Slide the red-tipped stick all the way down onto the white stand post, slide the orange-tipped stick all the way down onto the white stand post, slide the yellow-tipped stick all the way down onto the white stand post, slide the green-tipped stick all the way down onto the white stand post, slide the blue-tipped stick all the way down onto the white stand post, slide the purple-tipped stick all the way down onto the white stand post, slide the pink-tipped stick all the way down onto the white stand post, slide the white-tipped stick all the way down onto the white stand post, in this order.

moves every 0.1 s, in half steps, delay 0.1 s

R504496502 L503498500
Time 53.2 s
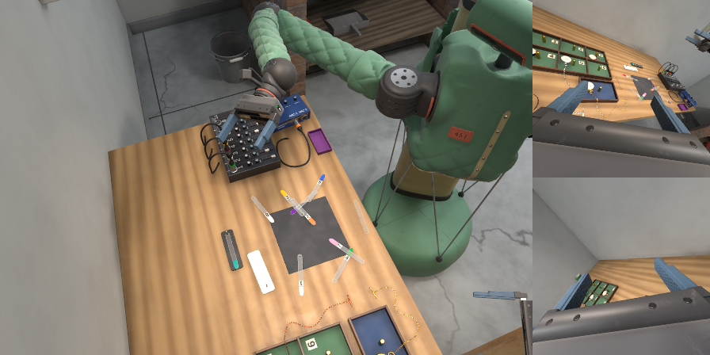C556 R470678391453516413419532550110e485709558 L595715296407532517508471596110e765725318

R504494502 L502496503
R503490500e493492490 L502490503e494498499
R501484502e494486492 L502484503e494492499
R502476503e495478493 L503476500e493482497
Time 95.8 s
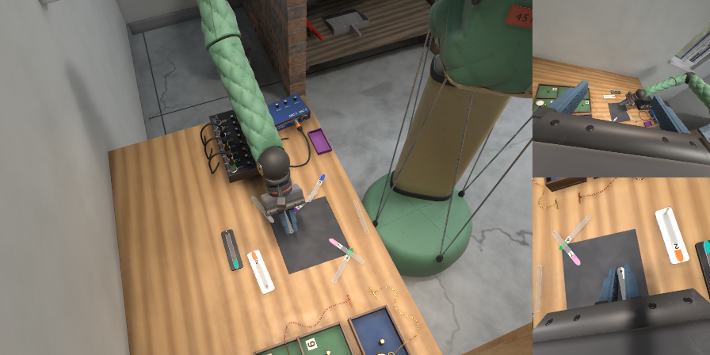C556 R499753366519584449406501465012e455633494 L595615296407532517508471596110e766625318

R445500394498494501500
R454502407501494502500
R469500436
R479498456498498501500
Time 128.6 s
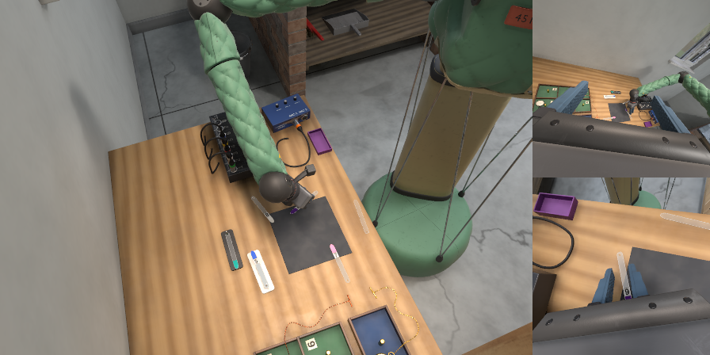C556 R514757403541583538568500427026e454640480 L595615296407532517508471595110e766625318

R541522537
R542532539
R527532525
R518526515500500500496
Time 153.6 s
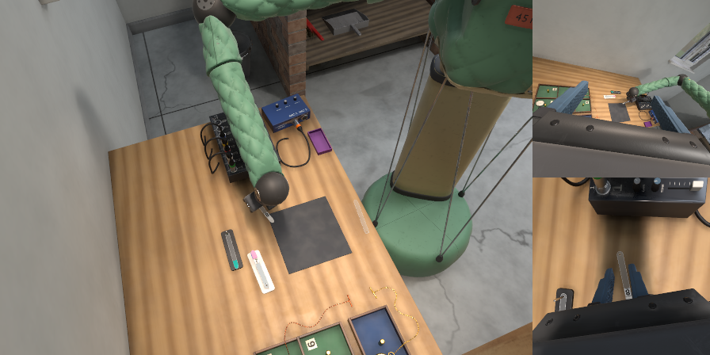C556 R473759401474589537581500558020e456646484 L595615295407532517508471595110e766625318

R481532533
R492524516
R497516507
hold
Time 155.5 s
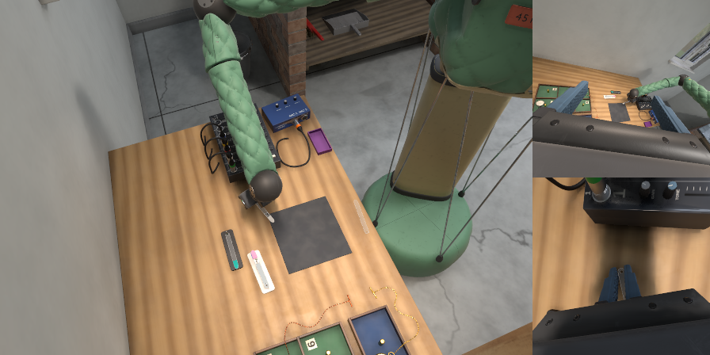C556 R470766406473589537581500559012e456645486 L595615296407532517508471596110e766625318

hold
R502502503
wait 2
R503486500500500500504
R503466498
R503426493
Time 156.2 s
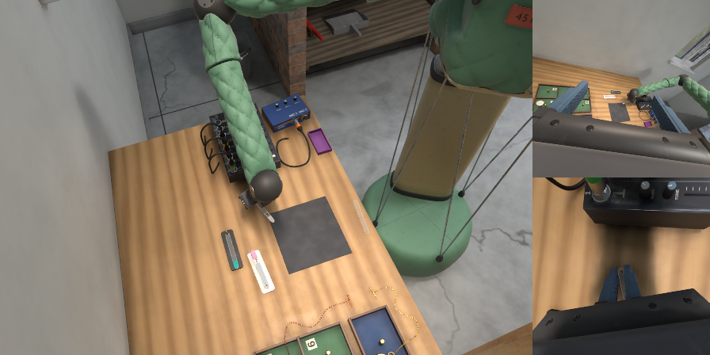C556 R470765406473589537581500559012e456645487 L595615296407532517508471596110e766625318

R505398489500496500500 L505496504
R507402485500482500500
R508424480500468500500
R507452475500462500500
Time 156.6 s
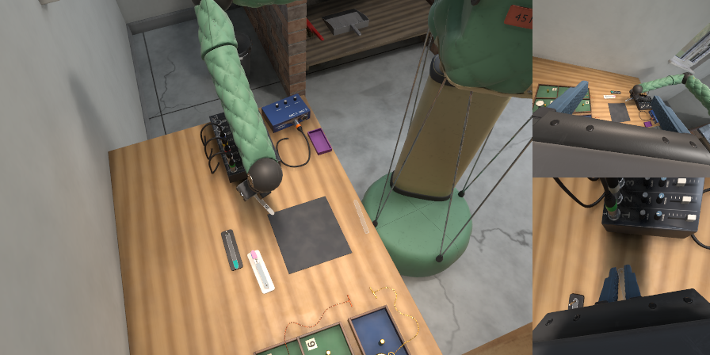C556 R470750404472589536579500561012e455636490 L595615296407532517508471596110e766625318

R506472474500460500500
R505486472500458500500
R505490472498458501500
R508492473498458501500
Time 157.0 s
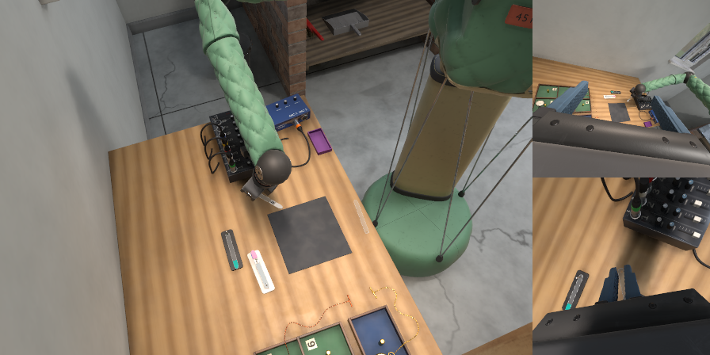C556 R471741398463589525555500583012e455635491 L595615296407532517508471595110e765625318

R508492473500458500500
R509494471500456500500
R509496471498458501500
R508498473498458501500
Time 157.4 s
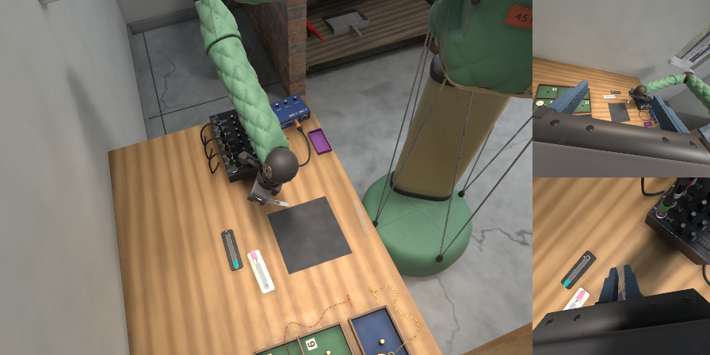C556 R472741392457589514531500595012e455635490 L595615296407532517508471596110e766625318

R506498471500458500500
R506496471500458500500
R509496471498458501500
R510496473498458501500
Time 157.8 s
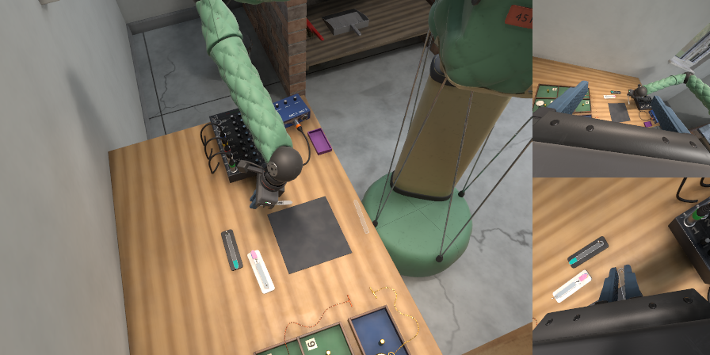C556 R473741385455589499497500600012e455635491 L595615296407532517508471596110e766625318

R509496471500456500500
R509498471500458500500
R509498471500458500500
R510496473500458500500
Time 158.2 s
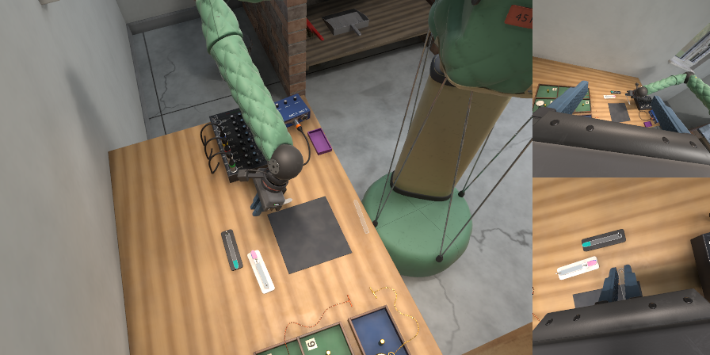C556 R475741378457589485466500594012e455634491 L595615296407532517508471596110e766625318

R510496473498458501500
R510496473497458500500
R510496473499458498500
R510496473500458500500
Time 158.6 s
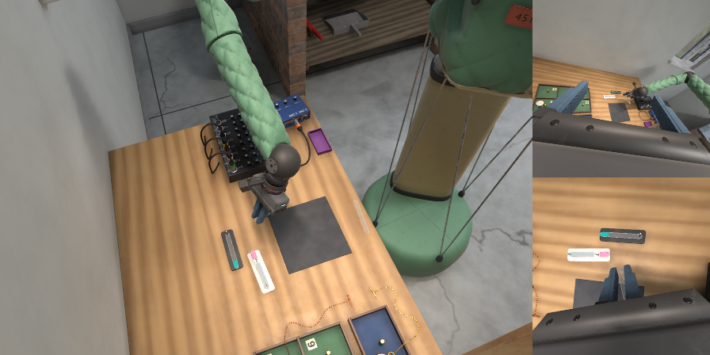C556 R477741372464589472439500579012e455633492 L595615296407532517508471596110e766625318

R512496472500458500500
R512496472500458500500
R510496473498458501500
R510496473498458501500
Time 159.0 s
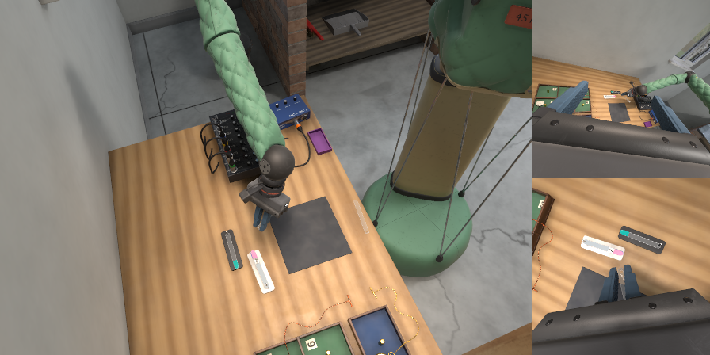C556 R478741366474589463417500556012e455632492 L595615296407532517508471596110e766625318

R510496473500460500500e497506482
R512496472500458500500
R512494472499456498500
R513496474499456498500
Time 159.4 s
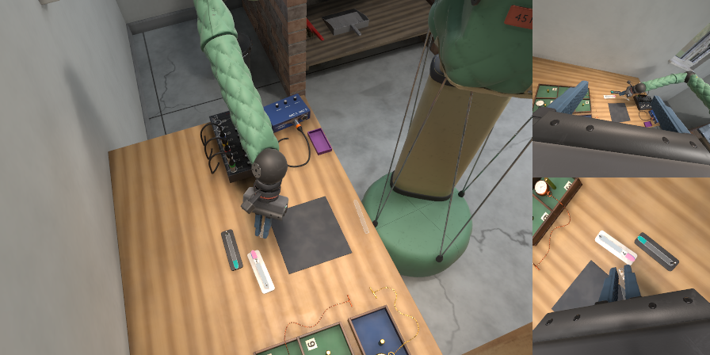C556 R480741360486589457404499529012e455632491 L595615296407532517508471596110e766625318

R512496475500458500500
R512496475500458500500
R513498474500458500500
R514502471500456500500
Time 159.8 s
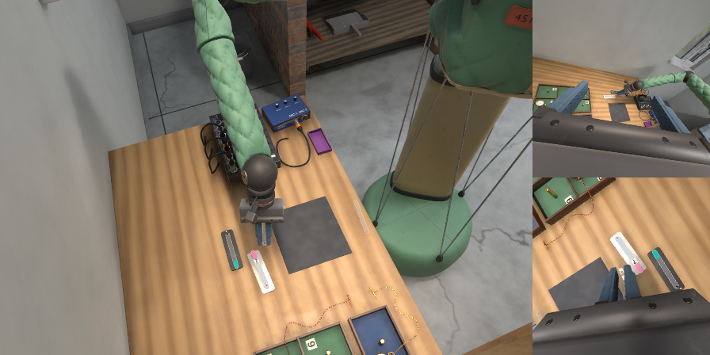C556 R482741354501589455400500498012e455633489 L595615296407532517508471596110e766625318

R513508466498458501500
R514530461498464501500
R516552460500472500500
R512556469500484500500
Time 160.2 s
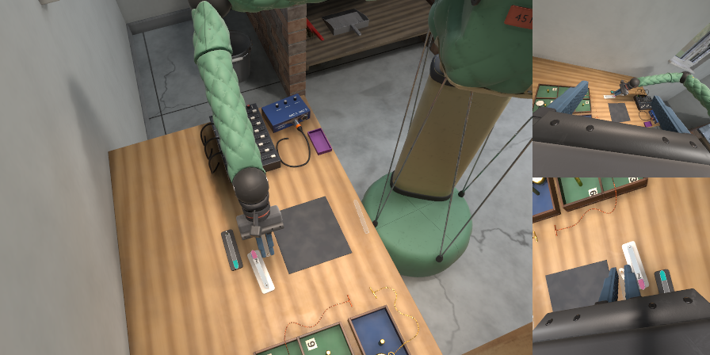C556 R485744347514589456405500469012e455639483 L595615296407532517508471596110e766625318

R508548480
R504526492
hold
hold
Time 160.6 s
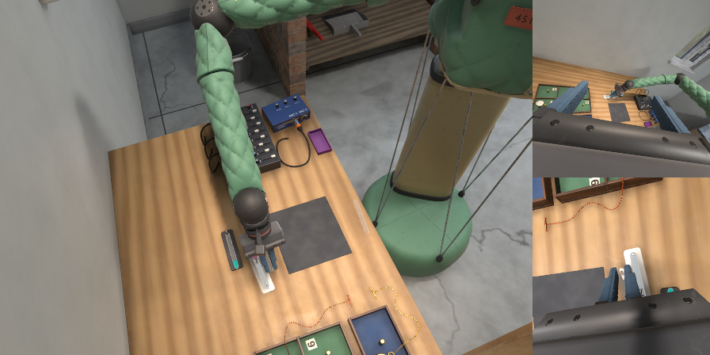C556 R486755341517589458407500462012e455647476 L595615295407532517508471595110e766625318

hold
hold
hold
R492498479
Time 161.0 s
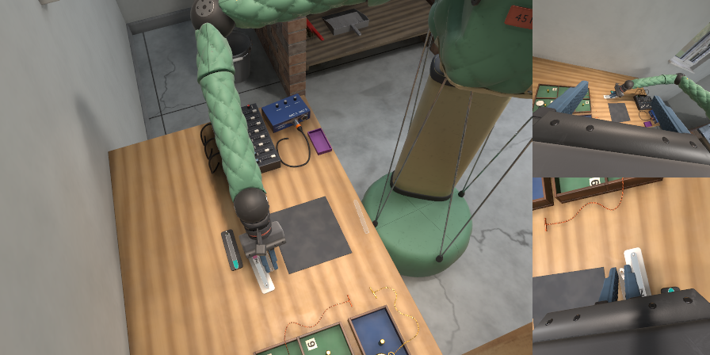C556 R486754342517589457407500462012e455647476 L595615296407532517508471596110e766625318

R484498457
R483500456
R488502469501500502500
R494504485
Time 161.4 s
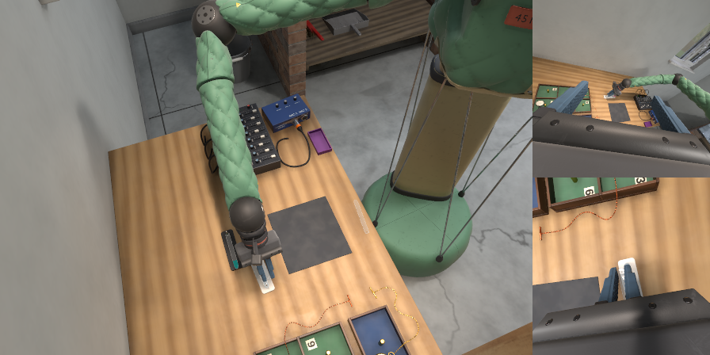C556 R483755335517589458407500462012e456650471 L595615296407532517508471595110e766625318

R500506497
R502506503
R504504502
R504502502
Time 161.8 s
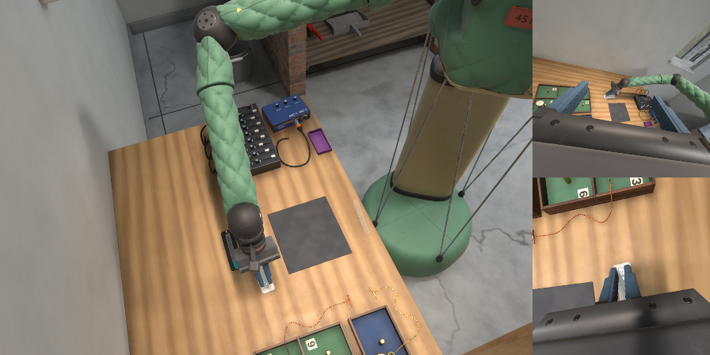C556 R482757332517589458407500462012e457652469 L595615296407532517508471596110e766625318

hold
hold
hold
R501498502
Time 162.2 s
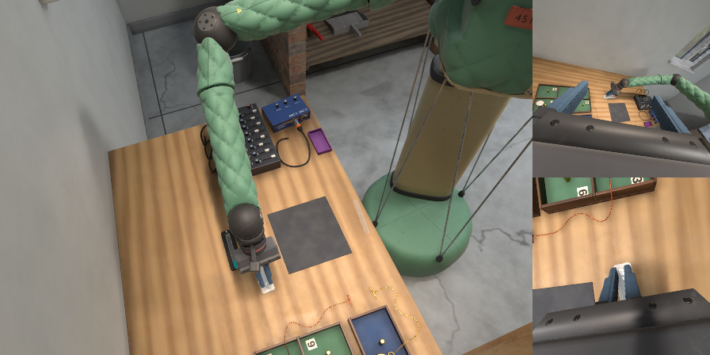C556 R482758332517589458407500462012e457652469 L595615296407532517508471596110e766625318

R501500502
R501502502
R503502500
R504502502
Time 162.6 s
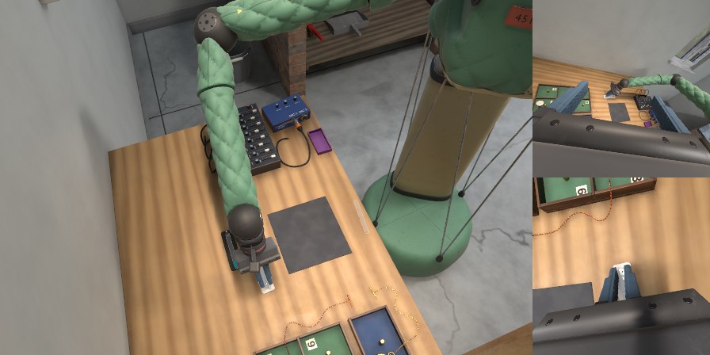C556 R482758333517589458407500462012e457653469 L595615296407532517508471596110e766625318

R504502502
hold
hold
R501496502
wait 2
R503502500
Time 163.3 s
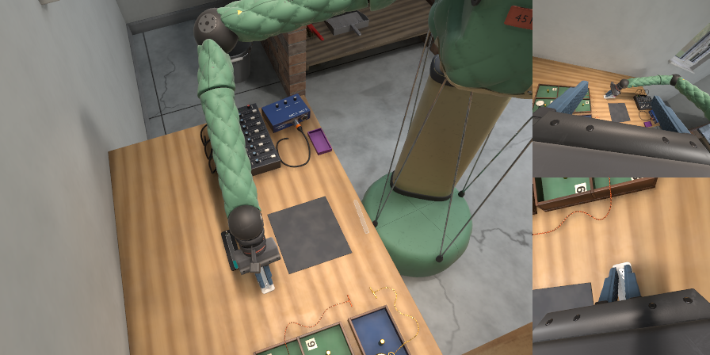C556 R482759333517589458407500462012e457653469 L595615296407532517508471596110e766625318

R503508500
R503508500
R501504502
hold
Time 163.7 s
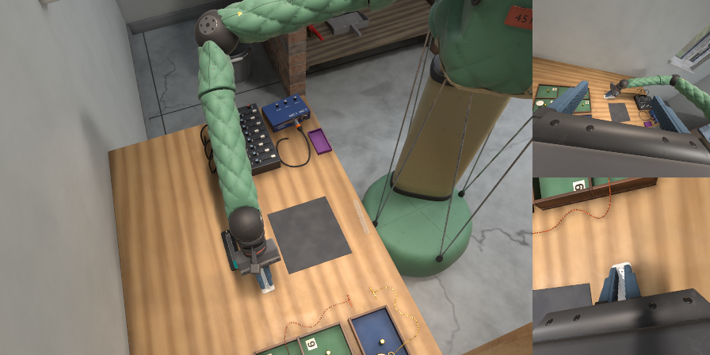C556 R482761332517589458407500462012e457654468 L595615296407532517508471596110e766625318

R504498502
hold
hold
R501496502500500500514
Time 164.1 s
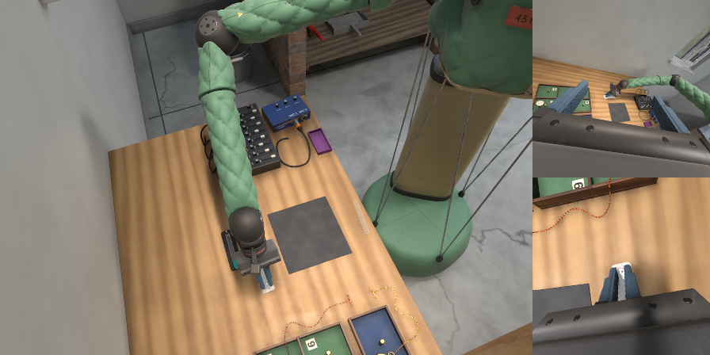C556 R482762333517589458407500462012e457654468 L595615296407532517508471596110e766625318

hold
hold
hold
hold
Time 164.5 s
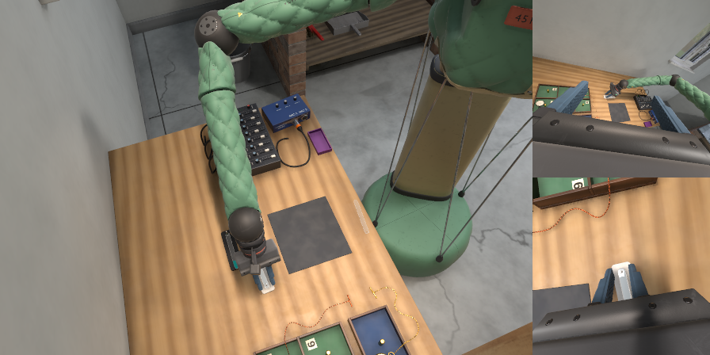C556 R482762332517589458407500462026e457654468 L595615296407532517508471596110e766625318

hold
R500464510
R495430521500500500534
R484402540
R480394558
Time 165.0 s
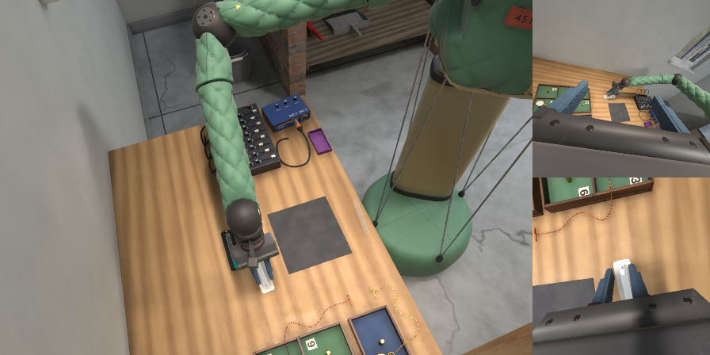C556 R481753335517589458407500462026e456650471 L595615296407532517508471595110e766625318

R480410555
R487440541
R495470521
hold
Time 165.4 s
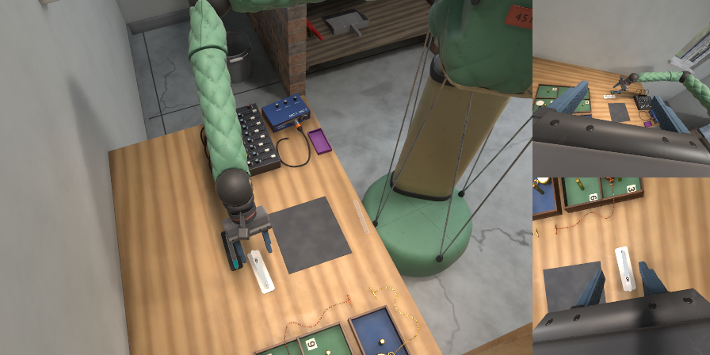C556 R478738345517589458407500462060e454637483 L595615296407532517508472596110e766625318

hold
hold
hold
hold
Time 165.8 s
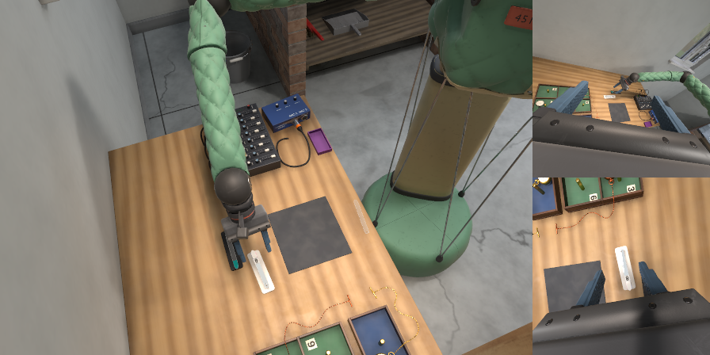C556 R477737345517589458407500462060e454637484 L595615295407532517508471595110e766625318

R503494505
R502494503
hold
R503496500
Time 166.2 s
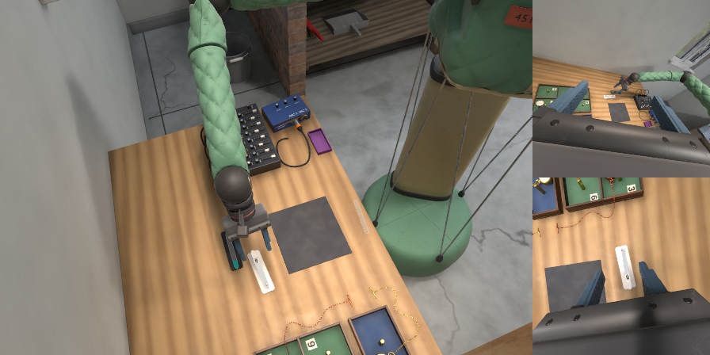C556 R477736346517589458407500462060e454636485 L595615296407532517508471596110e766625318

hold
hold
hold
hold
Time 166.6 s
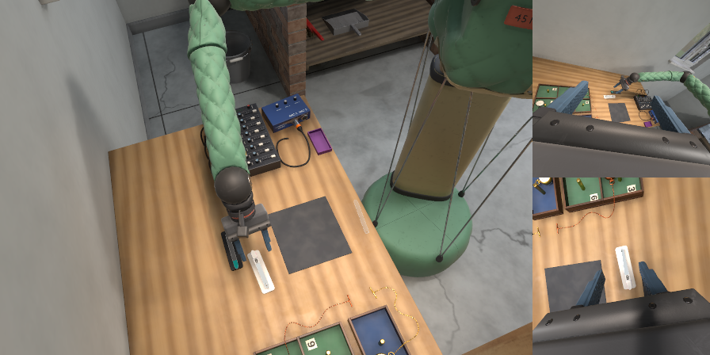C556 R477736345517589458407500462060e454636485 L595615296407532517508471595110e766625318

hold
hold
hold
hold
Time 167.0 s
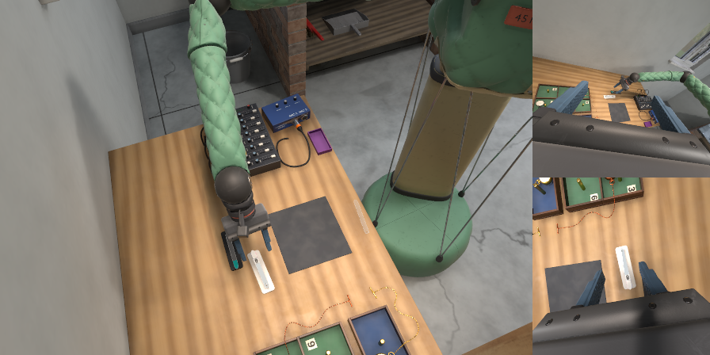C556 R477736345517589458407500462060e454636485 L595615296407532517508471596110e766625318

done
